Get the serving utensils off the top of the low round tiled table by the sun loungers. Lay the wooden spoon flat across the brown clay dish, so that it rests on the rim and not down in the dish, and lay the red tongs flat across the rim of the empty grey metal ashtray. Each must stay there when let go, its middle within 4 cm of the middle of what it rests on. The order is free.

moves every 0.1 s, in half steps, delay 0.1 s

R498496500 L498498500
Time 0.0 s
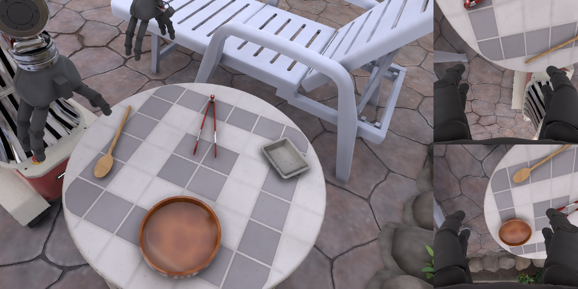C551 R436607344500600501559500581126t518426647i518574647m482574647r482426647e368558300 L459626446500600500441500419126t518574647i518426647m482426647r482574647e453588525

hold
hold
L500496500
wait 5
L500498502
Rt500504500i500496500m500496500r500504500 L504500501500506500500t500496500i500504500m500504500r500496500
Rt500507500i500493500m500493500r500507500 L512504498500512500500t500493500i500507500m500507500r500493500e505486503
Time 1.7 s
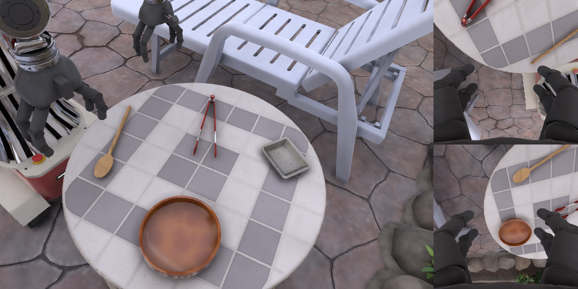C551 R437607344500600500559500581099t518442647i518557647m482557647r482443647e368558300 L466629445500600500423500436099t518558647i518443647m482443647r482557647e455586525

Rt500506500i500496500m500496500r500504500 L524508497500536500500t500494500i500504500m500504500r500496500
Rt500501500i500499500m500499500r500501500 L524508497500536500500t500497500i500501500m500501500r500499500
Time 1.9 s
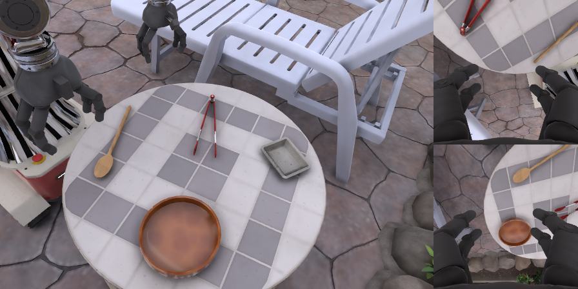C551 R437607344500600500559500581091t518445647i518552647m482552647r482448647e368558300 L468631444500600500415500447091t518555647i518448647m482448647r482552647e455586524

Rt500504501i500486500m500486500r500514500 L524510497500534498500t500496501i500514500m500514500r500486500
Rt500498500i500500499m500500499r500500499 L524510495500534498500t500502500i500501500m500501500r500499500
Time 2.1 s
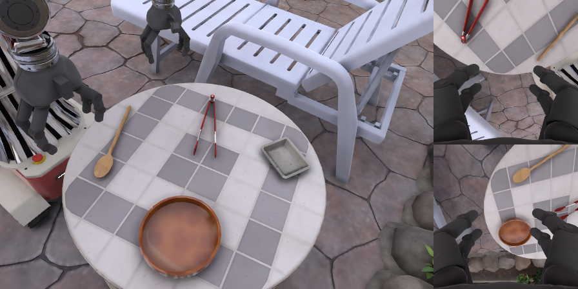C551 R437608344500600500559500581087t518448647i518551647m482551647r482449647e368558300 L471632444500600500409500458087t518552647i518449647m482449647r482551647e455586523

Rt500502499i500500499m500500499r500500499 L524510495500536500500t500499500i500500499m500500499r500500499
Rt500503499 L525510495500536500500t500498499
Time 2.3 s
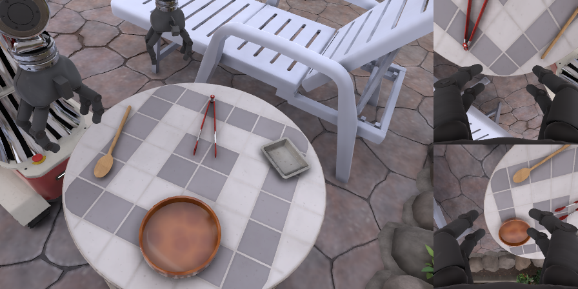C551 R437607344500600500559500581080t518448648i518544647m482544647r482456647e368558300 L473633443500600500405500469080t518551647i518456647m482456647r482544647e456587523

L525510495500530500500i500498500m500498500r500502500
L524510495500526498500
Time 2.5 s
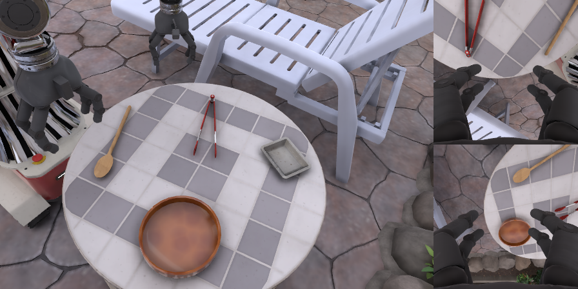C551 R437608344500600500559500581083t518449647i518548646m482548646r482452646e368558300 L476635443500600500402500482083t518551647i518452646m482452646r482548646e456587522

L520508495500520498500t500499500
L512504498500512500500
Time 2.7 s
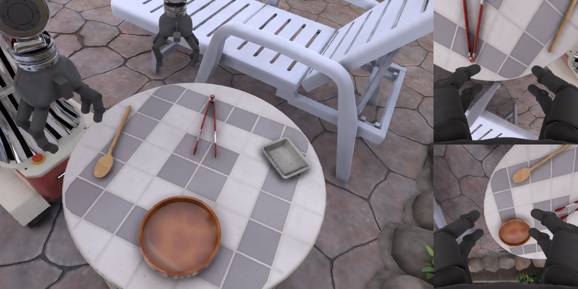C551 R437608344500600501559500581082t518451647i518549646m482549646r482451646e368558300 L479636442500600500400500492082t518549647i518451647m482451647r482549647e457588521

L506500499500506500500
hold
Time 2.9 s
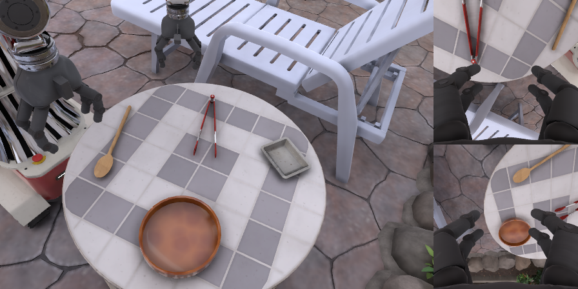C551 R437607344500600501559500581082t518451647i518549646m482549646r482451646e368558300 L480637442500600500400500497082t518549647i518451647m482451647r482549647e457588520

hold
hold
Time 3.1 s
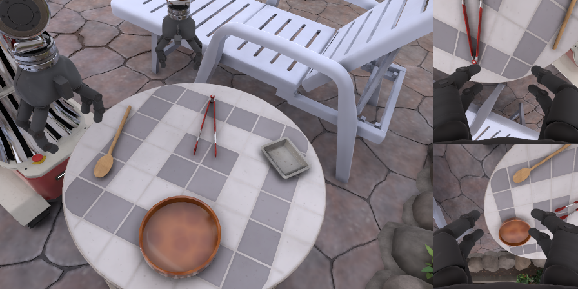C551 R437607344500600500559500581082t518451647i518549646m482549646r482451646e368558300 L480637442500600500400500498082t518549647i518451647m482451647r482549647e457588520

L500498500
R498496502
R498494502
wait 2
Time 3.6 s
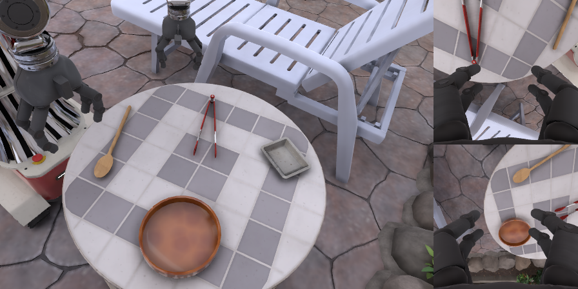C551 R436607344500600501559500581082t518451647i518549646m482549646r482451646e368558300 L481637442500600500400500498082t518549647i518451647m482451647r482549647e457588520

hold
R498496500 L498496500
R498494500e502504498 L498494500e502500502
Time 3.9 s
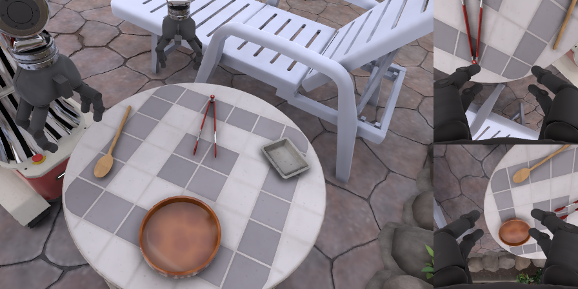C551 R436607344500600501559500581082t518451647i518549646m482549646r482451646e368558300 L481637442500600500400500498082t518549647i518451647m482451647r482549647e457588520

Re503508495 Le506506501
Re507514493 Le508514501
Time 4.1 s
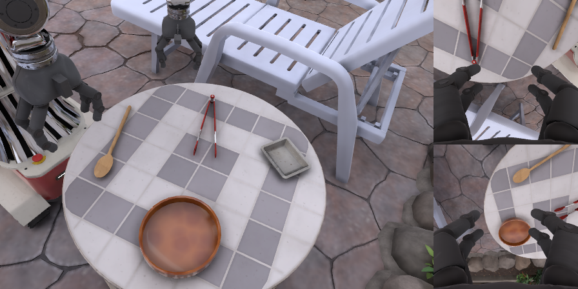C551 R436607344500600501559500581082t518451647i518549646m482549646r482451646e368558300 L480637442500600500400500498082t518549647i518451647m482451647r482549647e457588520

R500494500e509518493 L500494502e510518501
Re511520492 Le510522501
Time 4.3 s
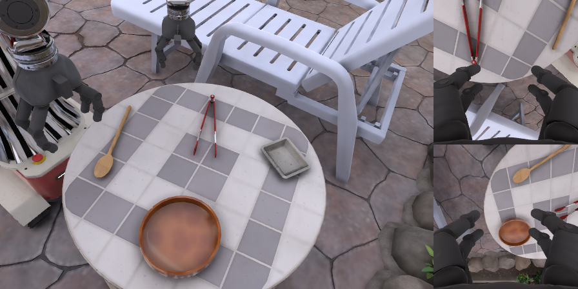C551 R436607344500600501559500581082t518451647i518549646m482549646r482451646e368560300 L480637442500600500400500498082t518549647i518451647m482451647r482549647e458589520

Re511522490 Le512524498
Re513526490 Le514528498
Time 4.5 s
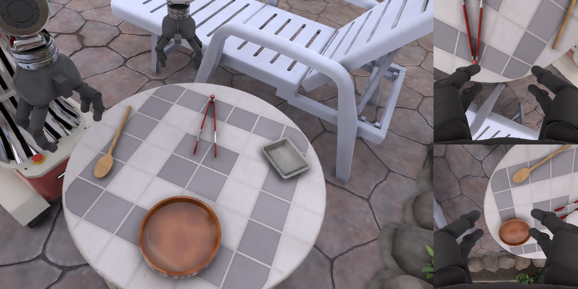C551 R437607344500600501559500581082t518451647i518549646m482549646r482451646e369562299 L480637442500600500400500498082t518549647i518451647m482451647r482549647e459591520

Re513526490 Le516528498
Re515526490 L500496500e516530496
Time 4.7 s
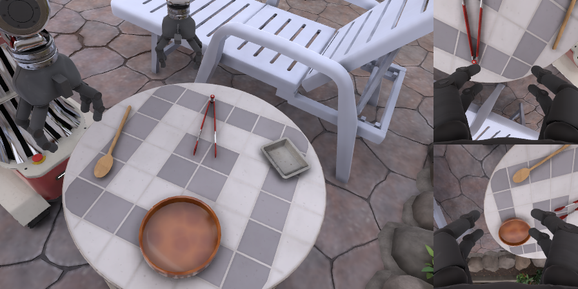C551 R437607344500600501559500581082t518451647i518549646m482549646r482451646e371564298 L480637442500600500400500498082t518549647i518451647m482451647r482549647e461594520

R498496502e515526492 Le516530496
Re515526492 Le514528496
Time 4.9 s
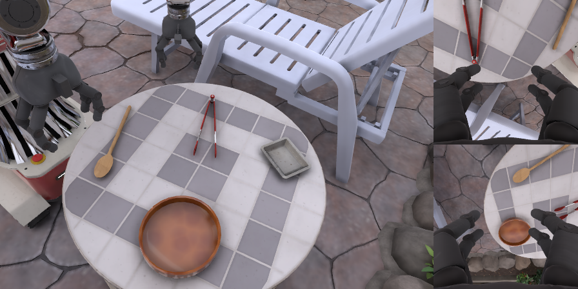C551 R436607344500600501559500581082t518451647i518549646m482549646r482451646e372567297 L481637442500600500400500498082t518549647i518451647m482451647r482549647e462597519

Re513524494 Le514526496
R498498500e511520494 L498498500e512524496
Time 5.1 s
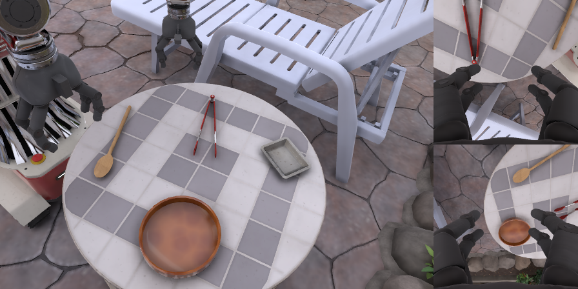C551 R436607344500600501559500581082t518451647i518549646m482549646r482451646e374570296 L481637442500600500400500498082t518549647i518451647m482451647r482549647e464600519

Re509516495 L498500500e510520497
Le506514497
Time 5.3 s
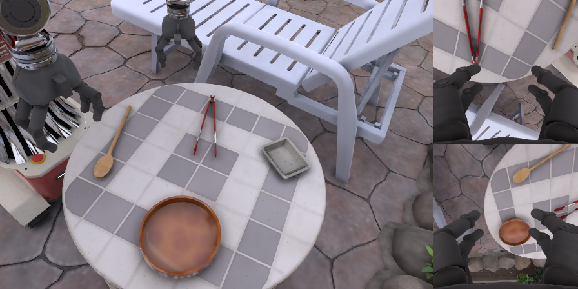C551 R436607344500600501559500581082t518451647i518549646m482549646r482451646e375572295 L480637442500600500400500498082t518549647i518451647m482451647r482549647e465603518

R500498502
hold
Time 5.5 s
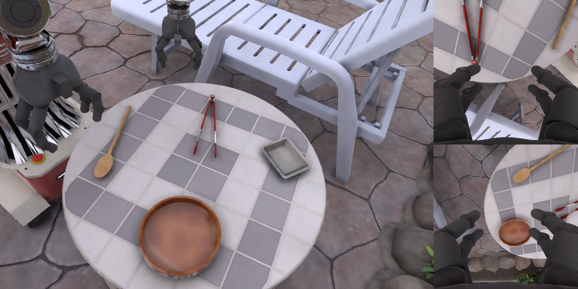C551 R436607344500600500559500581082t518451647i518549646m482549646r482451646e375573295 L480637442500600500400500498082t518549647i518451647m482451647r482549647e466604518

hold
R498500500
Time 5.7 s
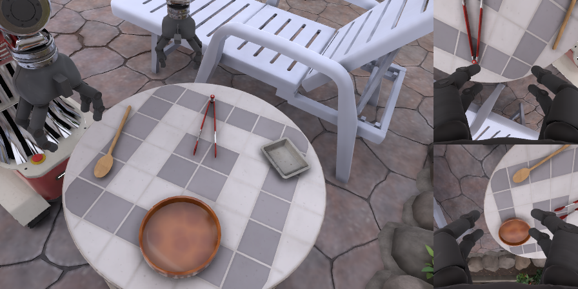C551 R437607344500600500559500581082t518451647i518549646m482549646r482451646e376573295 L480637442500600500400500498082t518549647i518451647m482451647r482549647e466604518

hold
hold
L510508499t500497500i500503500m500503500r500497500e503494504
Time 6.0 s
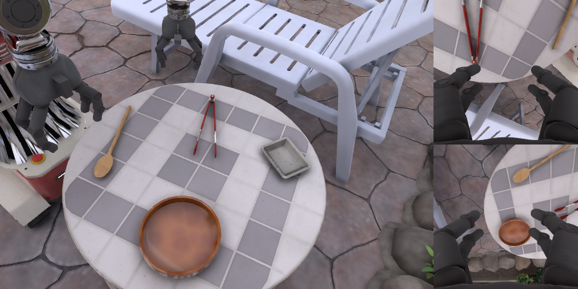C551 R436607344500600500559500581082t518451647i518549646m482549646r482451646e375573295 L480637442500600500400500498082t518549647i518451647m482451647r482549647e466604518

L522520497498502500500t500493500i500507500m500507500r500493500e503482506
L541538492496504501500t500490500i500510500m500510500r500490500e503480508
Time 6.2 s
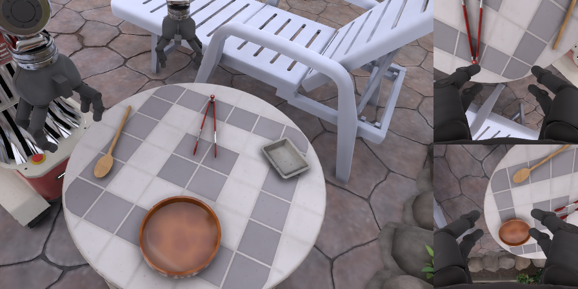C551 R436607344500600501559500581082t518451647i518549646m482549646r482451646e376573295 L481637442500600500400500498081t518548647i518451647m482451647r482549647e466604518

L557550488494506501500t500491500i500511500m500511500r500489500e502496500
L565562487494506501500t500491500i500511500m500511500r500488500
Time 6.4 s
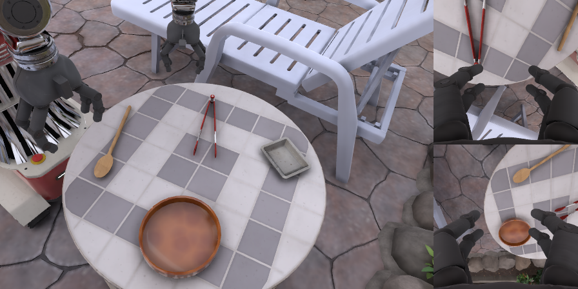C551 R436607344500600500559500581082t518451647i518549646m482549646r482451646e376573295 L485641441500600499400500499070t518543647i518457647m482457647r482543647e467602519

L569568485492508499500t500491500i500511500m500511500r500489500
L565570487492508499500t500495500i500505500m500505500r500495500
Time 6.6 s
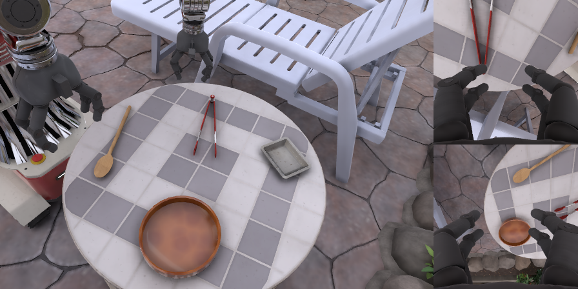C551 R436607344500600500559500581082t518451647i518549646m482549646r482451646e376573295 L492648439499600497400499502058t518537647i518463647m482463647r482537647e467603518

L561570488494508499500t500495500i500505500m500505500r500496500
L549570491494506499500t500494499i500509498m500509498r500490498
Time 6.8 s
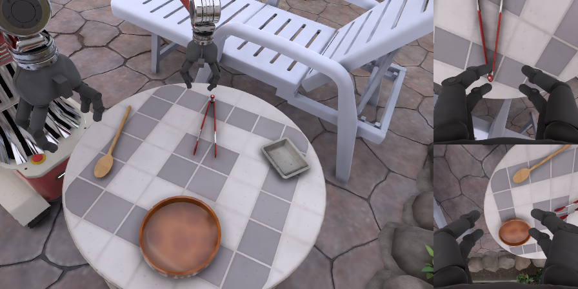C551 R436607344500600500559500581082t518451647i518549646m482549646r482451646e376573295 L499655438499600494400499505048t518532647i518468647m482468647r482531647e467606516

L535564493496504499500t500499500i500502500m500502500r500498500
L518550498498502498500t500499500
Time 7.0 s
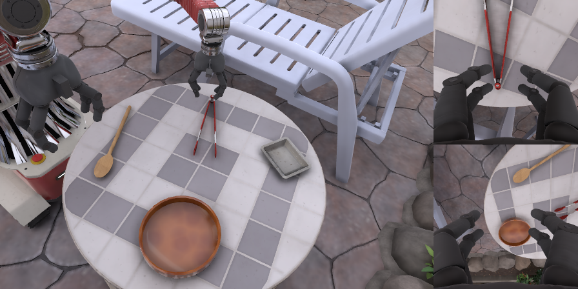C551 R436607344500600501559500581082t518451647i518549646m482549646r482451646e376573295 L504663437498600492400499507043t518530647i518471647m482471647r482529647e467610513

L506532499t500501501
L500512500498500498500
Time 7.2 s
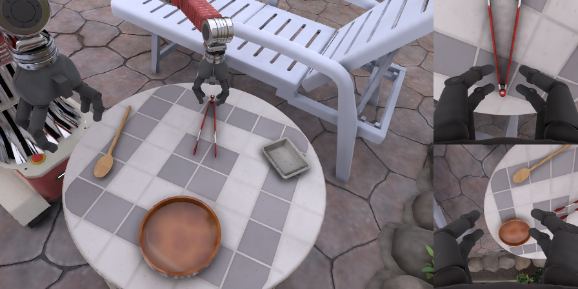C551 R436607344500600501559500581082t518451647i518549646m482549646r482451646e376573295 L507669436498600492400499508041t518529646i518472647m482472647r482527646e467612512

L498502500
hold
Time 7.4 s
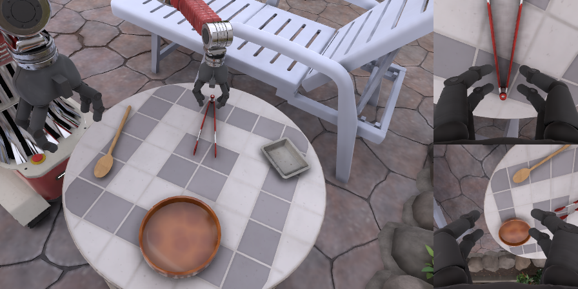C551 R436607344500600501559500581082t518451647i518549646m482549646r482451646e376573295 L507671436499600491400500508042t518529647i518471647m482471647r482529647e466613512

hold
L500496500
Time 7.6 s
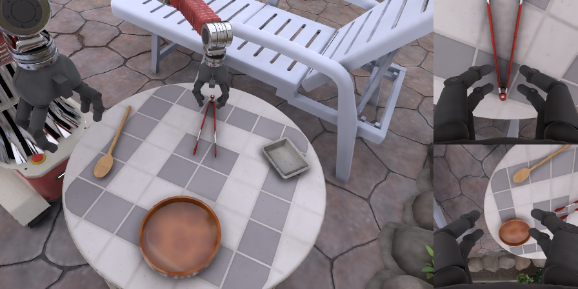C551 R436607344500600501559500581082t518451647i518549646m482549646r482451646e376573295 L507671436499600491400500508042t518529647i518471647m482471647r482529647e466613513

hold
L500494500
L500494500
L500494500
